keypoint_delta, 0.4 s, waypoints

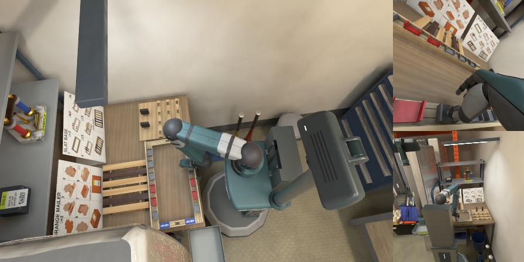R -114 1581 450, -2 100 0, -94 -2 35, 22, tips 15 21 124, 15 72 125, 7 44 74. Base. Camera 1640, -3 91 40, 100 3 0

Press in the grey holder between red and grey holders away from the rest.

R501510501495500501503500498t500501500i500500500m500500500 B500500500
